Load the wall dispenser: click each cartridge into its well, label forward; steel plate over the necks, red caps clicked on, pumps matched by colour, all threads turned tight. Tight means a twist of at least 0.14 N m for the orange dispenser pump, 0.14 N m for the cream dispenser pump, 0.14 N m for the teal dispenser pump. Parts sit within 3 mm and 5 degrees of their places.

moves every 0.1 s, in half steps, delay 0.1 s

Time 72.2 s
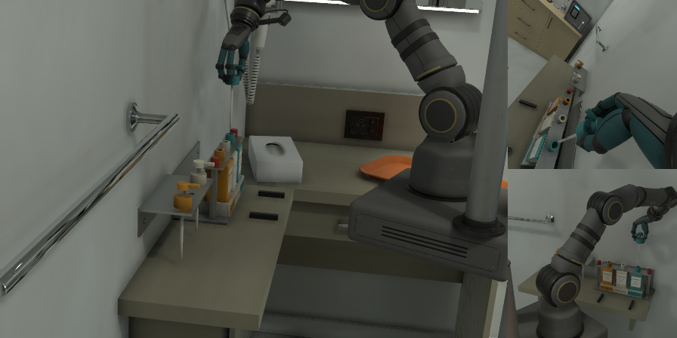C518 R495577651500600499446499416025t513519604i518556605m503557605e569529628

R500502502502500500500
hold
hold
hold
hold
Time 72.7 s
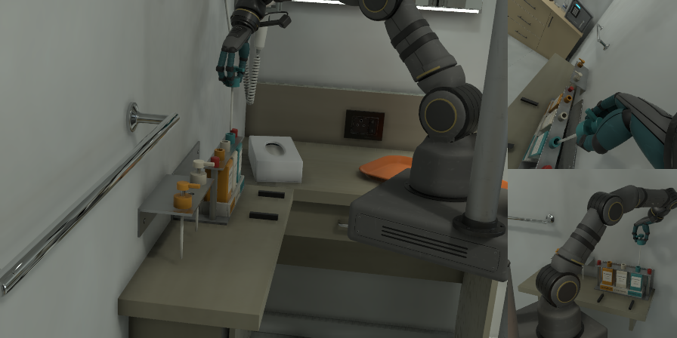C518 R495578651500600500446500416025t513519604i518556605m503557605e568529628

hold
R500500498
hold
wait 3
R502510500
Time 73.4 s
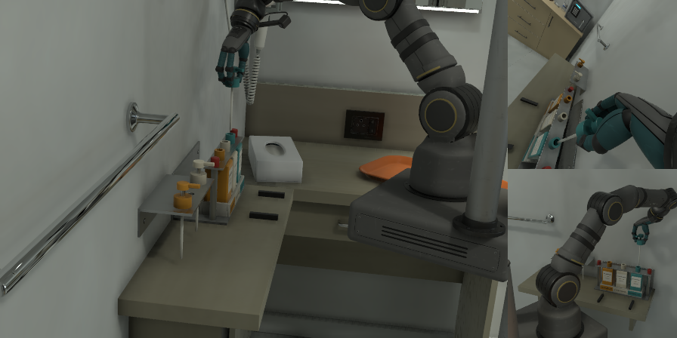C518 R494578651500600500446500416025t513519604i518556605m503557605e568529628

R502522500500498500500
R502538500500488500500
R500550502500476502500e479520508
R500566502500462500500
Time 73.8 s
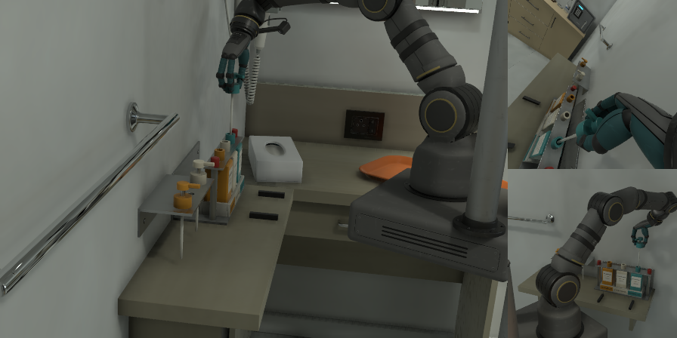C518 R495583651500600500449500414025t513519604i518556605m503557605e568529628

R500576502500450500500t502513497m500495498
R500582502500442500500
R500580502498444500500
R500564502500454500500i499492497
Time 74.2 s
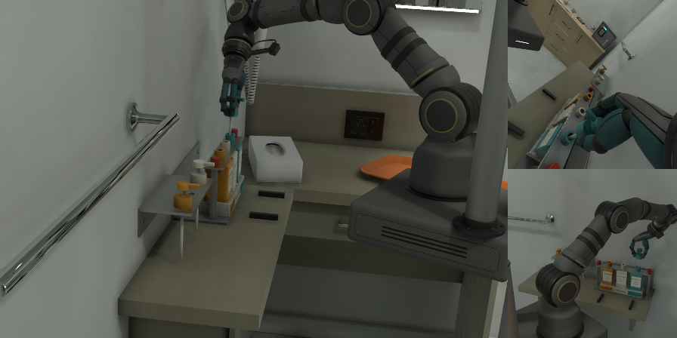C518 R495596651500600500477500403025t514519604i518556605m503557605e561537632

R502544502500468500500
R502522500i499492498
R502508500500494500500
R500502500500498500500
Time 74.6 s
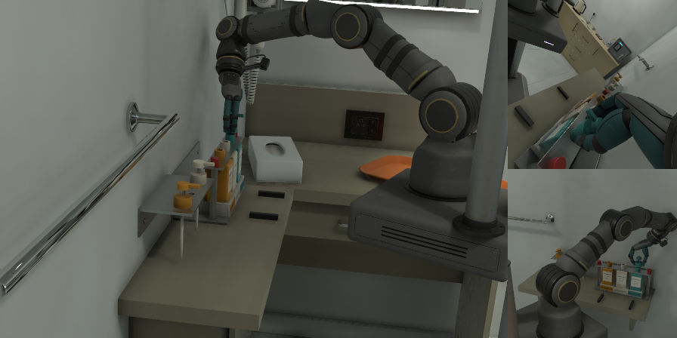C518 R495604651500600500496500400025t514519604i518556605m503557605e557544634

hold
hold
R502500502
R502502502
R500506502
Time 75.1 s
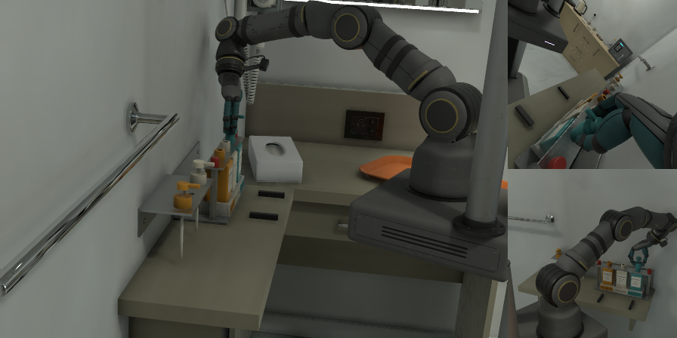C518 R495604651500600500496500400025t514519604i518556605m503557605e556545634

R500508502
R500510502
R502510502t500512498
hold
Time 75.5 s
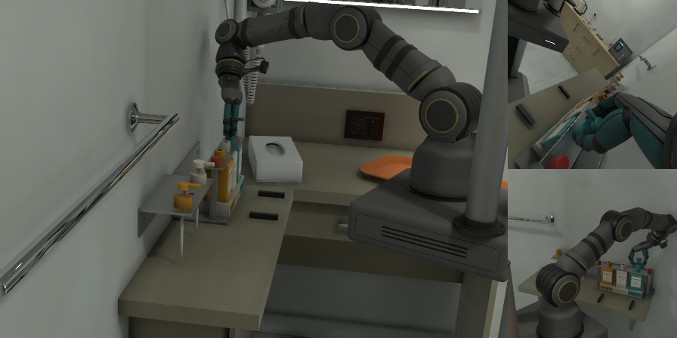C518 R495606651500600500496500400025t514519604i518556605m503557605e556545635

R500502500
hold
hold
R500502502
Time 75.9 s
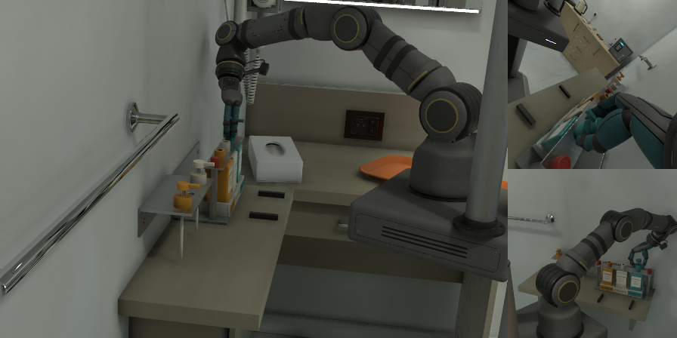C518 R495607651500600500496500400025t513519605i518556605m503557605e556545635

R500504502500508500500
R500504500500544500500
R498500498502586500500t500514497
R498500498500616500500t500515496i499491497m501495498
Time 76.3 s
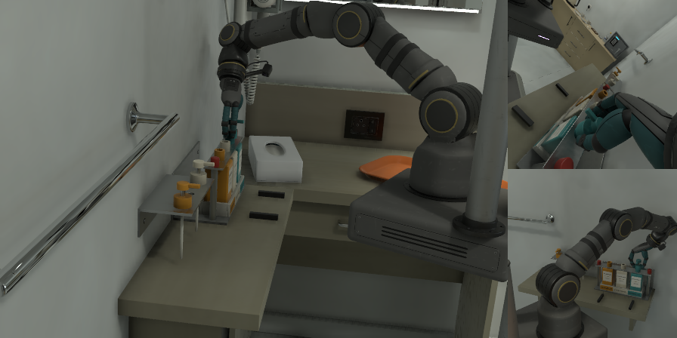C518 R495607651500600500482500402025t513519605i518556605m503557605e557544635

R498500498500628500500t499513497i499492498m501496499
R498500500500630500500t500514497m501495499
R496500501500630500500t501516496i499491498
R496502503500630500500t502518495i499490497m500493498
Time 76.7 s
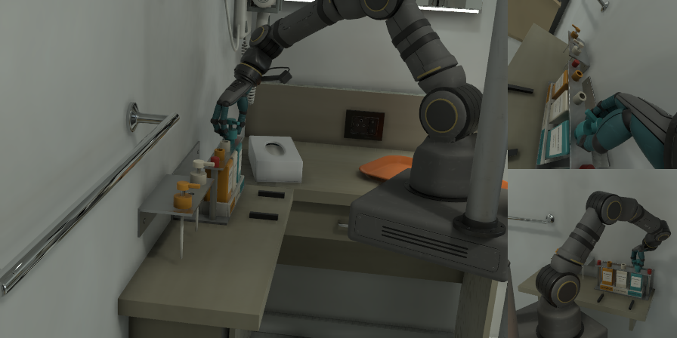C518 R494607651500600500418500443025t512519605i518556605m504557605e569528627

R498502502500628500500
R499502504502616500500
R499502504502602500500
R499502504502592500500e484494422
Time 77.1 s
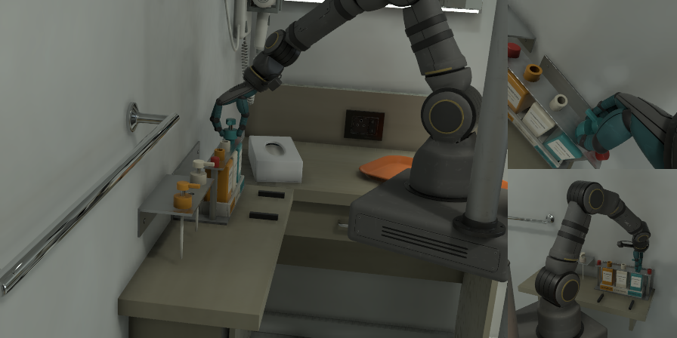C518 R494607651501600500401501515024t512520604i518556605m503557606e576520615

R499502504500588500500
R499502504502586500500
R501502506502586500500
R501502506504600497500
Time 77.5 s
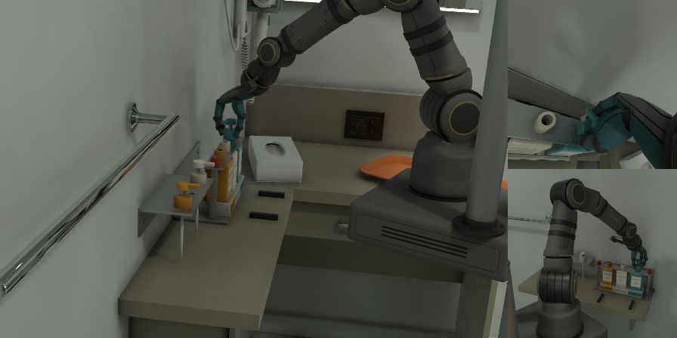C518 R493608651500600498423501564024t513520604i518556605m503557606e572520601

R501500506504614497500e420592372
R499498506504626497500
R501498504504622499500
R501500504504586499500
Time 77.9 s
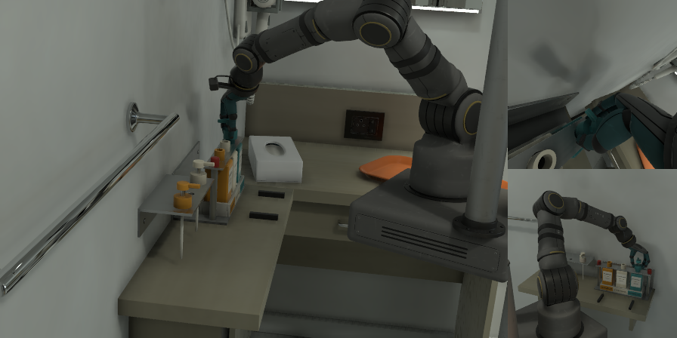C518 R493607652500600499482501598024t513520604i518556605m503557605e559533580

R502500502
Rt501514497i500490497m500493498
R502500502500502498500t500511498i500492498m500494498
Rt500513497i499491498
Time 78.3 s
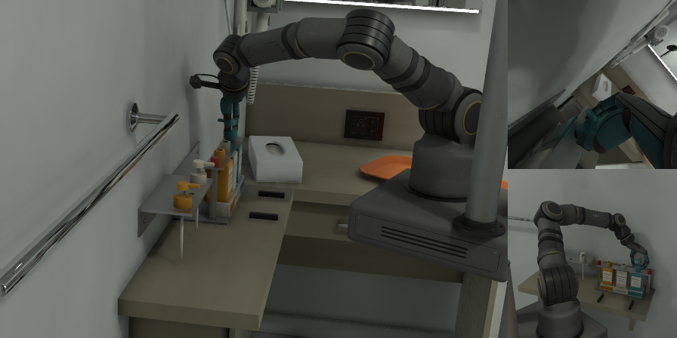C518 R493608652499600500510500599024t513519604i518556605m503557606e552543576

Rt501515496i499490497
Rt501512497i499492498m501495498
R502500500500492500500t500504499i500497499m500498499
R502500500500482500500t500499500i500501500m500501500
R500500498500460500500t500499500i500501500
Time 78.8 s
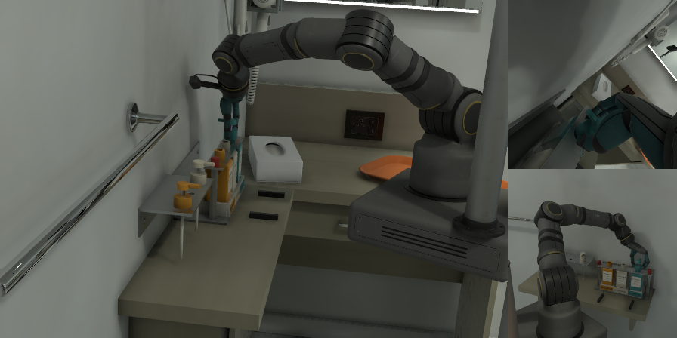C518 R493608652500600500509500600025t513519604i518556605m503557605e552543576

R496500501498436500500t500498500i500502500m500502500
R494500501498406500500t499497500i500502500m500502500
R494502501498386500500t499494500i500507500m500506500
R496500501500390500500t500490500i500512500m500511500
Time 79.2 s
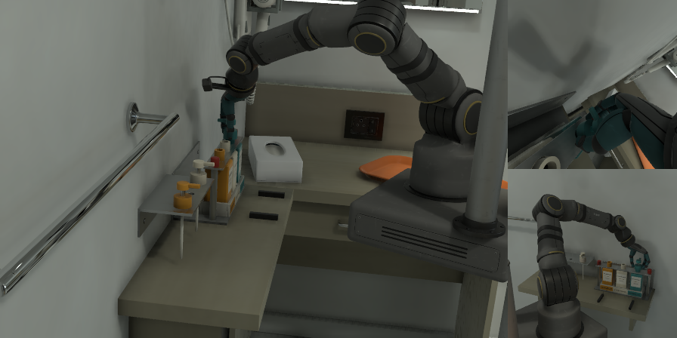C518 R493608652501600500474501597030t513517604i518558606m503560605e558535579

R498498500500402502500t500493500
R498496500500414502500
R498494502498418502500m501502500
R500494502498420502500i499501500e540486594
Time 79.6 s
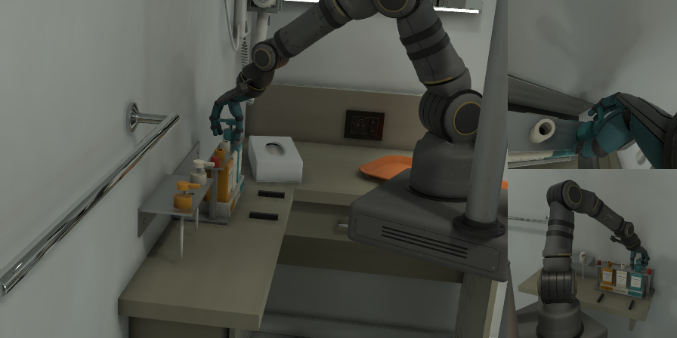C518 R492609651501600500422501562049t513509605i518570606m503570606e570521599

R500494502498420500500
R500496500498414500500
R500498500498396500500
R500498502498378502500
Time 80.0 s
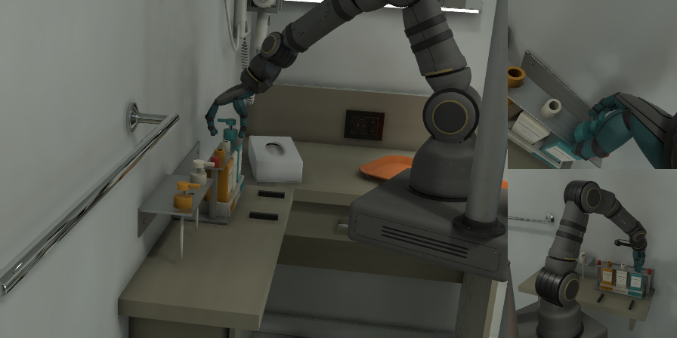C518 R492608651501600501402501518050t513508604i518570606m504570606e575520614

R500498502496366503500
R503500504496362501500
R507502503498362500500
R511502504498364500500
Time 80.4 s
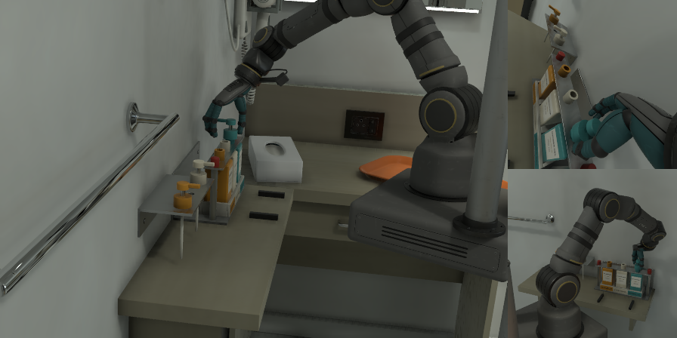C518 R492607651500600501418500443050t513508604i517570606m504570606e570528628

R515502503500364498500
R515500503500378498500
R510500500500420498500
hold
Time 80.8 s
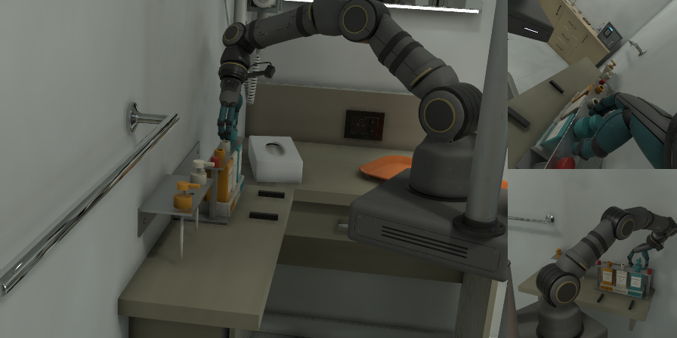C518 R494607652500600501486500401050t513508604i517570606m504570606e559544637

hold
hold
hold
Rt500504500i500497500m500496500
Rt500505500i500496500m500495500
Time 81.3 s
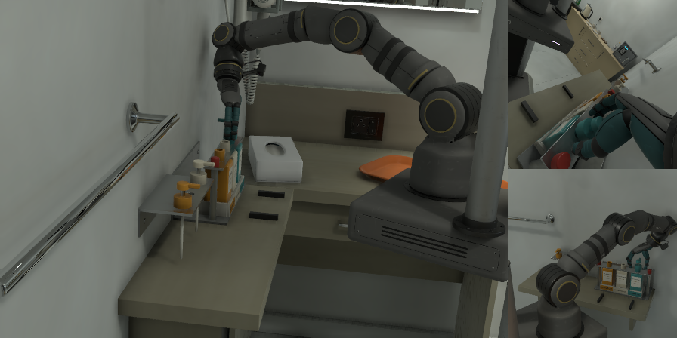C518 R495608651500600500502500400050t513508605i517570606m504570606e556548637

Rt500505500i500496500m500495500
Rt500505500i500495500m500494500
Rt500504500i500495500m500494500
Rt500504500i500494500m500494500
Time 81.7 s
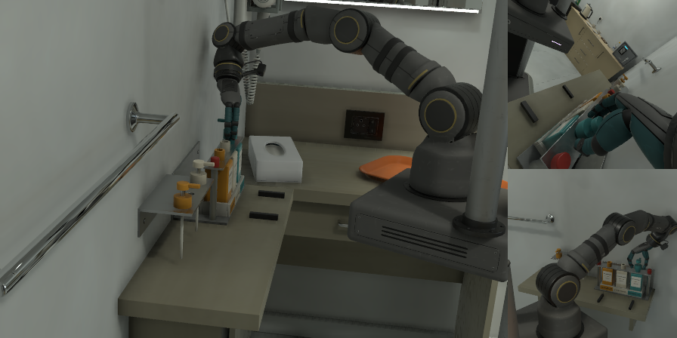C518 R495608651500600500502500400038t513514605i517565606m504563606e556548637

Rt500504500i500494500m500494500
Rt500504500i500494500m500494500
Rt500504500i500494500m500497500
R500500502t499500500i500493500m500500499
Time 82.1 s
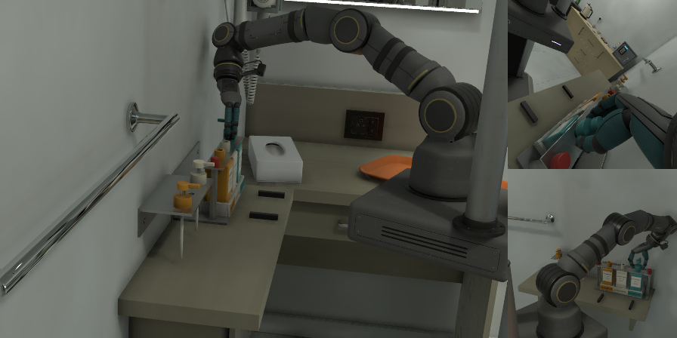C518 R495608651500600500502500400028t513517605i517558606m504558606e556548637

Rt500505499i500496499m500497499
Rt501511498i500493498m500494498
R500500502500512500500t501517496i500490497m500493498
R500500500500554500500t501512497i500492497m500495498
R500498500500596500500t501511498i499493498
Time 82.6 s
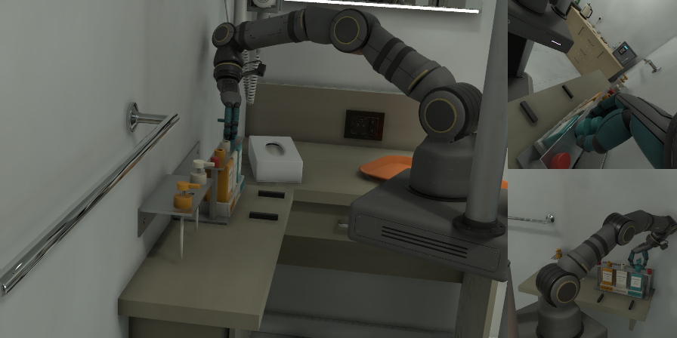C518 R495608651500600500500500400026t513519604i518557606m504557606e557547637

R500498500500622502500
R498498500500630502500e567406447
R498500500500632500500t501512497i500492498
R498500500500632500500t501514496i500491497m500494498
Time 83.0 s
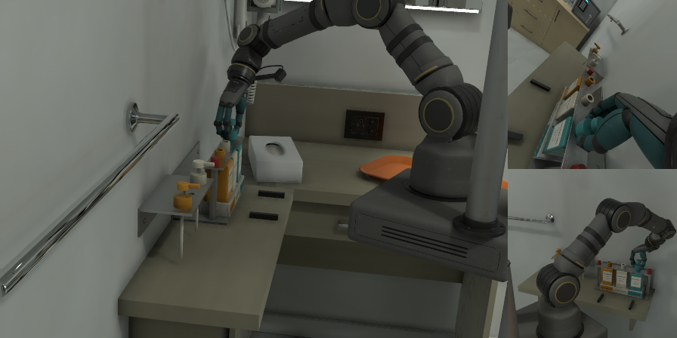C518 R494608651500600500440500420026t513519605i518557605m504557605e567532632

R500500502500632500500t501516496i499490497
R500500502500628500500t502516496
R500500502500614500500
R500500502502598500500
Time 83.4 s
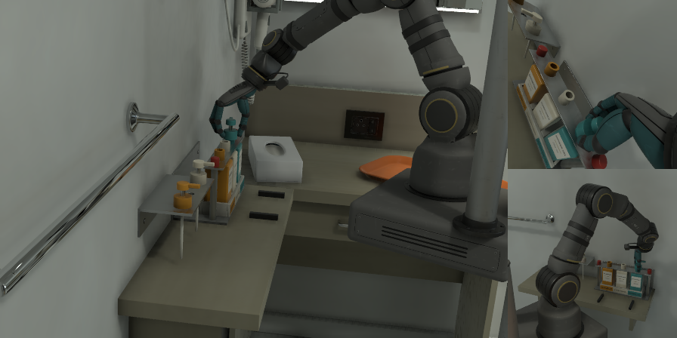C518 R494608651501600500401501489025t512519604i518556605m503557605e576521620

R500500502502588500500
R500500502502582500500
R498500502502580500500
R498500502502580500500e456522405
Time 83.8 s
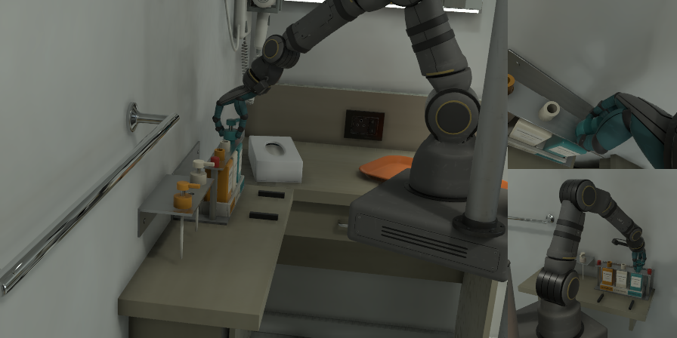C518 R494608651500600499411501546025t513520604i517557605m503557605e575519607

R501500504502594498500
R501500504504612497500
R499498504505626497500
R498496502505628497500
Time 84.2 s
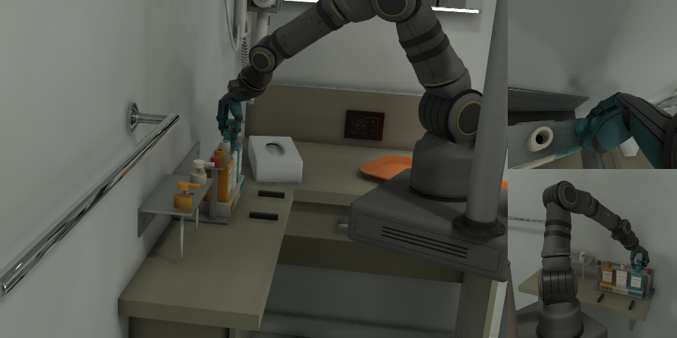C518 R494608651500600497450502587025t514519604i517557605m503557605e565525590

R500498500504596499500
R500498500504552499500
hold
hold
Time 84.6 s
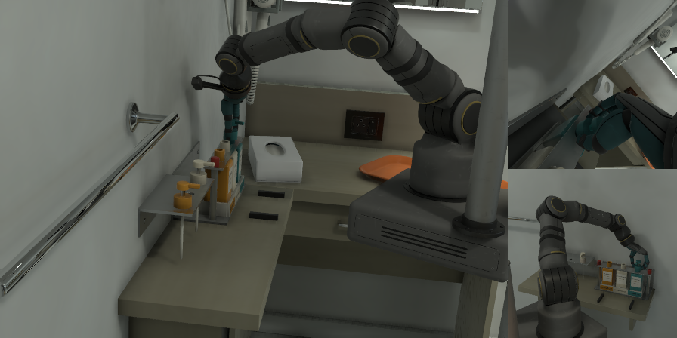C518 R494608652499600500509500600025t513520604i517557605m503557605e554539579

Rt500513497
Rt500512498i500491498m501495499
R500498502500494500500t500505499i500496499m500498499
R500498500500484500500t501500500i500501500m500501500
R502498500498464500500t500499500
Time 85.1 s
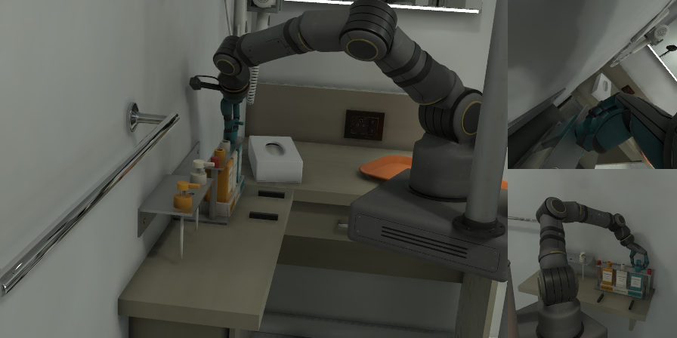C518 R494608652500600501510499600026t513519604i518557605m503557606e554539579

R506498499498442500500t500498500i500502500m500502500
R508500500498412500500t499498500i500502500m500502500
R510502498500388498500t499495500i500505500m500505500
R508502498500386500500t499490500i500511500m500510500
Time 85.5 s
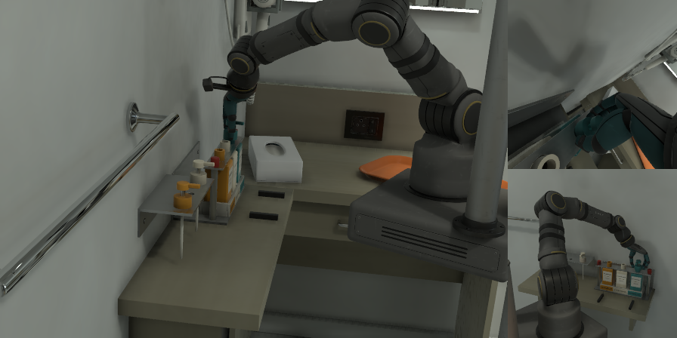C518 R494608651500600500478500597030t514517604i518560606m503560606e560532582

R505500497500398500500t499492500i500512499m500510500
R504496499500410502500i500509499e561460606
R502494502500416502500t500498500i500502500
R502496502498420502500e538488584
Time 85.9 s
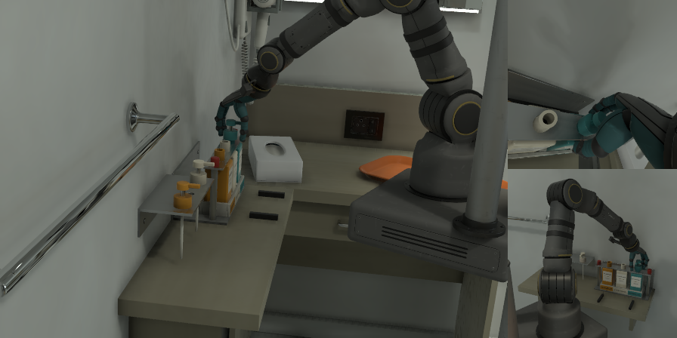C518 R495609651501600500423501564050t513509604i518572605m503570606e572520600

R502496502498422500500i500498500
R500496500498418500500
R500498500498402500500i500499500
R498498502496382501500
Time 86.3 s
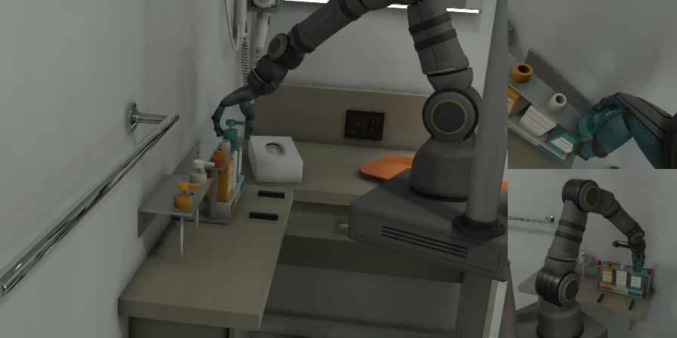C518 R496608651501600501402501520050t513508604i518571605m503571606e578519613

R500500502496368501500
R500500502496362501500
R500500502498360500500
R499502504498360500500
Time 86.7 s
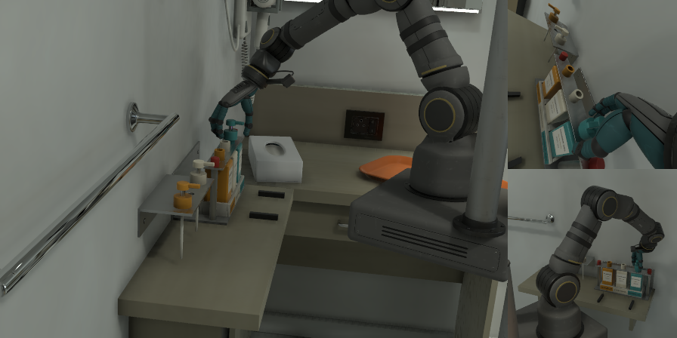C518 R496608650500600501415501447050t513508605i517571605m503571606e573525626

R495502507498362500500
R495502507498368498500
R497500505500406498500
R498500502500452498500
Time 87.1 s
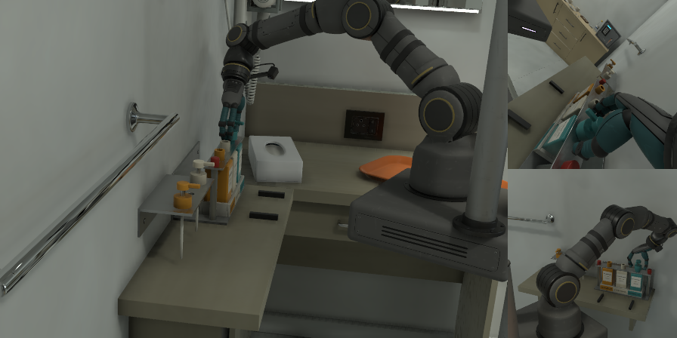C518 R495608651499600500485500401050t513508605i517571605m503571606e560543637

hold
hold
hold
Rt500502500i500498500m501497500
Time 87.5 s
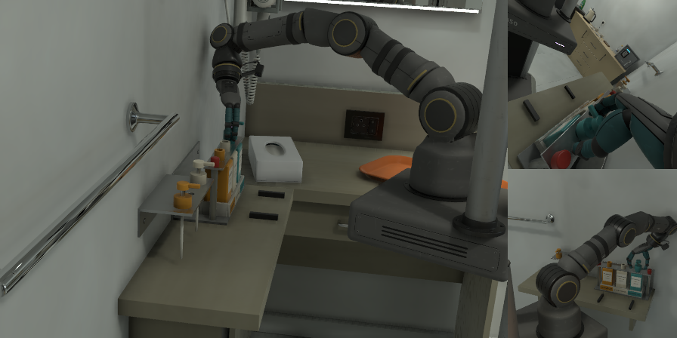C518 R495608652500600500506500400050t513508605i517571605m503571606e556549638

Rt500505500i500495500m501495500
Rm500495500
Rt500505500i500495500m500494500
Rt500504500i500495500m500494500
Rt500504500i500495500m500494500
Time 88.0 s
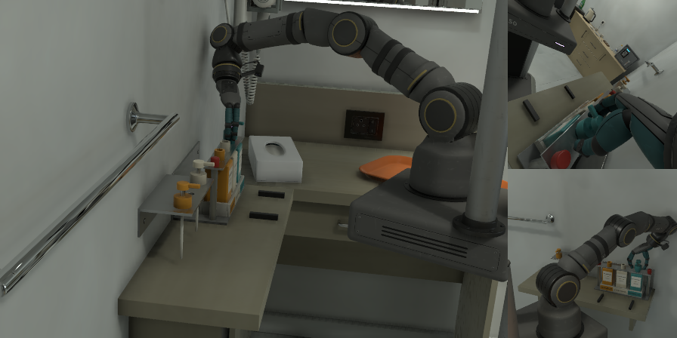C518 R495608652500600500506500400041t513512605i517566605m503565606e556549638

Rt500504500i500495500m500494500
Rt500504500i500495500m500494500
Rt500504500i500495500m500494499
Rt500504500i500495500m500499499
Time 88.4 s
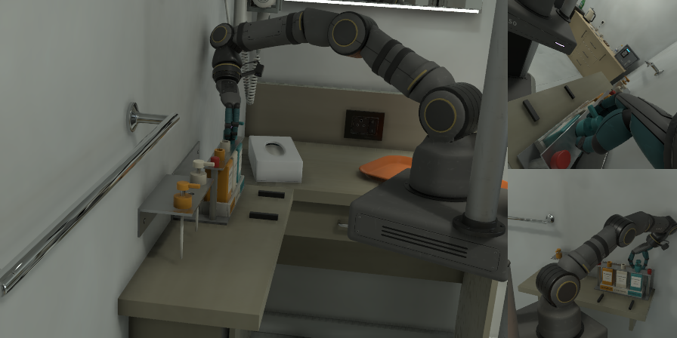C518 R495608651500600500506500400030t513517605i517560605m503559606e556549638

Rt500502500i500499500m500498499
Rt500508498i500496498m500496498
Rt501512497i500493498m500493498
hold
R502498500500504500500i500492499
R500498500500540500500
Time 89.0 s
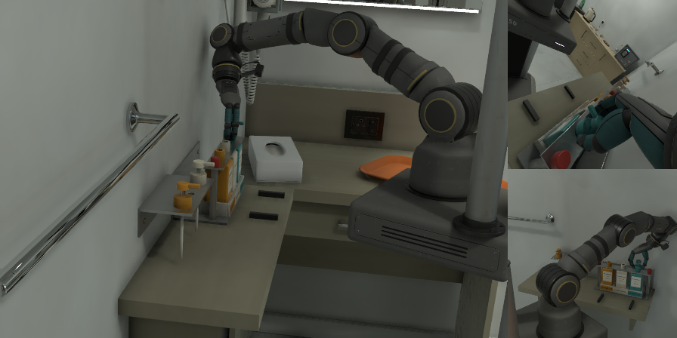C518 R495608651500600500506500400025t513520604i518557605m503558605e556549638

R500498500500586502500
R500498500500620502500i499493498e570400471
R500498500500632500500
R500498500500634500500t501513497
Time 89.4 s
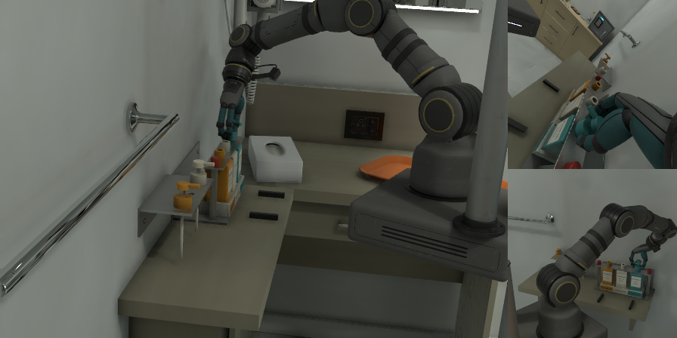C518 R494608651500600500456500410025t513519604i518556605m503557605e563539636

R500498500500634500500t501515496i499492497m501494498
R500500500500634500500t501517496i499491497
R500500500500632500500
R500500502502618500500t502516496m500493498
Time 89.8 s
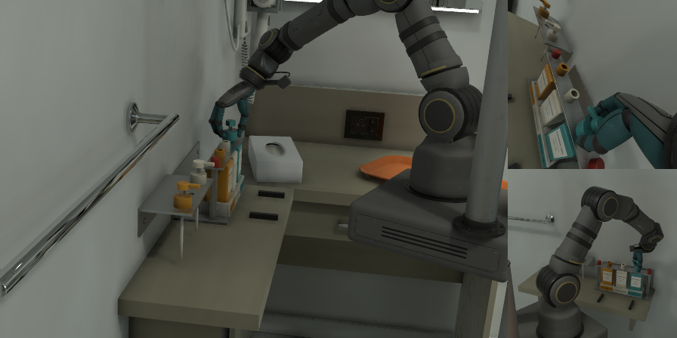C518 R494608651501600500404500472025t512519604i517556605m504557605e574524625

R500500502502602500500t503516496
R500500502502590500500
R500500502500584500500
R498500500500580500500
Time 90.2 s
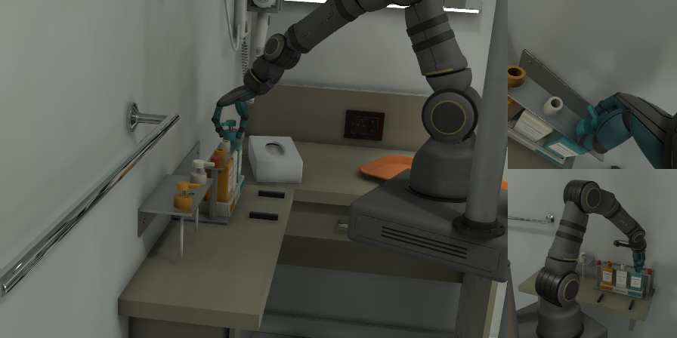C518 R494608651501600499406501535025t513520604i517557605m503557606e576519613

R498500500502578500500
R498500502504588497500e445532393
R499500504504606497500
R499498504504622497500
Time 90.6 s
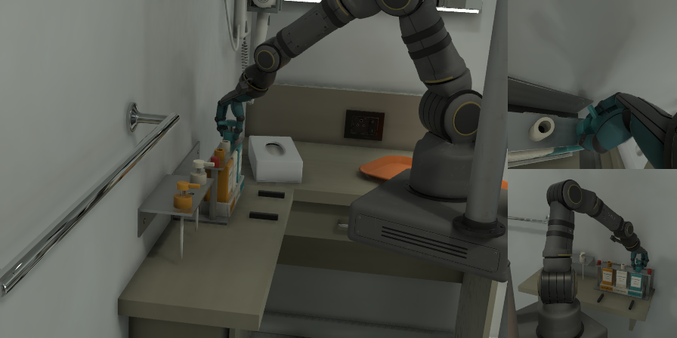C518 R494609651500600498436502577025t513520604i517557605m503557606e570521597

R498496502506630499500
R498498500506612499500
R498498500504570499500t500514497i500491498m501494498
Rt501515496i500490498m501493498
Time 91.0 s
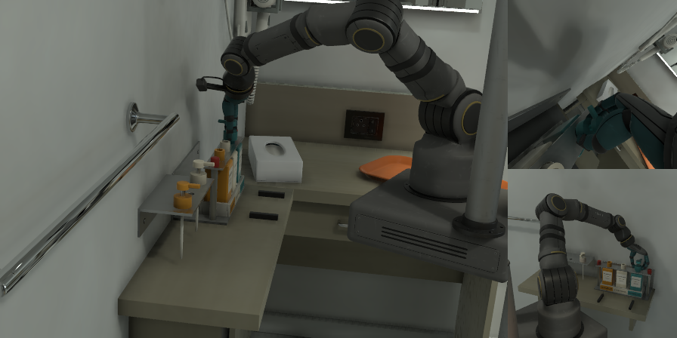C518 R494609652499600500504500600025t513520604i517557605m503557606e556536580

Rt501513497i500491498m501494498
Rt501511497i499493498
hold
R500498500500496500500t501506499i500496499m500497499
R500498500500488500500t500501500i500499500m500499500
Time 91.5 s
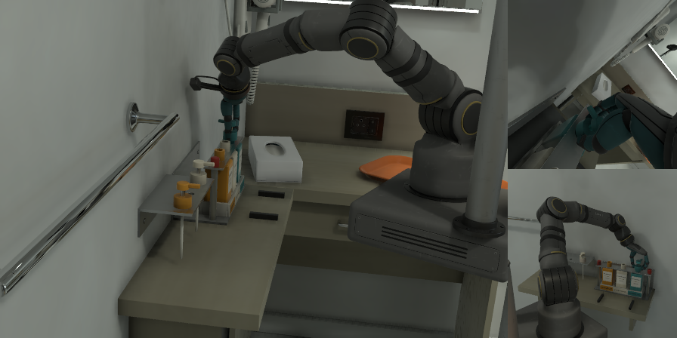C518 R494609652500600500510500599025t512519604i518557605m504557606e554539580

R500498500500474500500t500499500i500501500m500501500
R496498501500452500500t500499500i500501500m500502500
R495500503500424500500t500498500i500502500m500502500
R495502503498394498500t500498500i500503500m500502500
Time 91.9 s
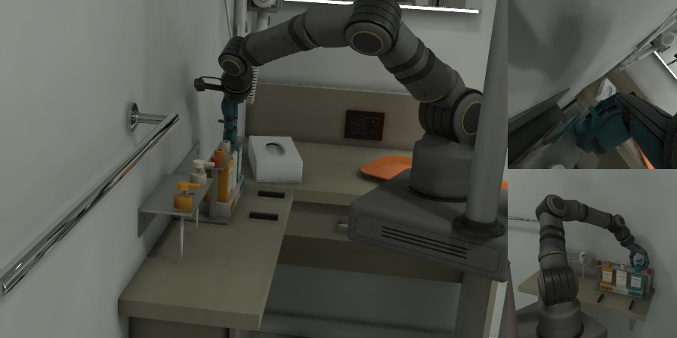C518 R493608652500600500496500600028t513518604i518558605m503559606e556536580

R496502503498382498500t500492500i500508500m500508499
R498498502500392500500t500488500i500511500m500511499
R498496502500410502500t500490500e558454602
R498496500500420502500t500496500e546472595
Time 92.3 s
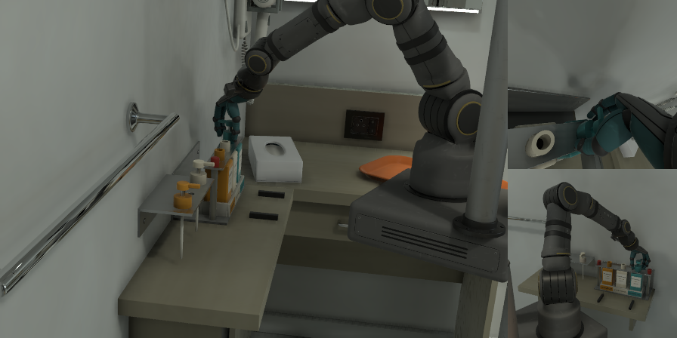C518 R492609652501600499436501577042t513511605i518565605m503566605e567523595

R500496502498424502500t500501500
R500496502498424502500
R500494502498424502500
R500496500498418500500e517512570
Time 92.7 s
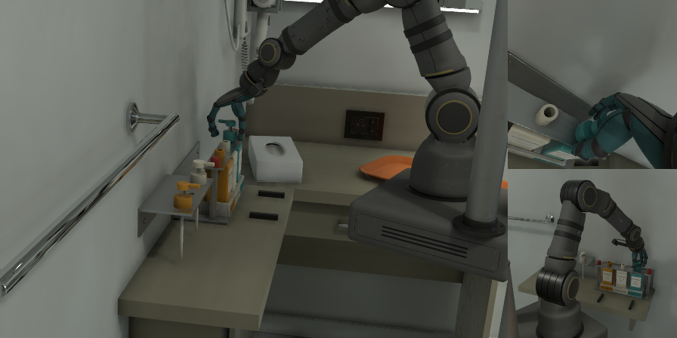C518 R492609652501600501408501538051t513508605i518570605m503571605e574520611

R500498500498400500500
R500498500496378501500
R500498502496364501500
R503498504496358501500
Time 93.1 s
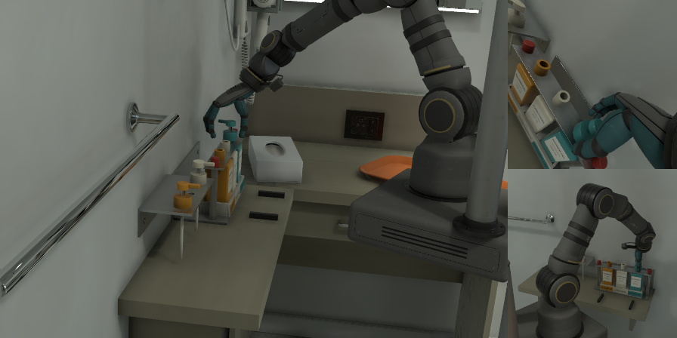C518 R492608651501600501402501480050t513508605i518570605m503571605e576523624

R507500503498358500500
R511502502498358500500
R513502501498358500500
R513502501500366498500
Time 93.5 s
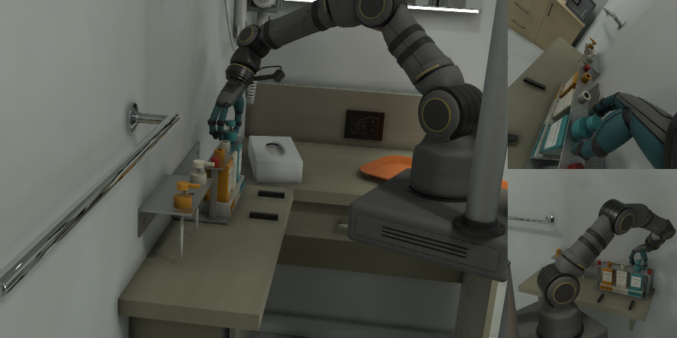C518 R493608651500600501453500412050t513508605i518570605m503571605e566537638

R511502502500408498500
hold
R504500499
hold
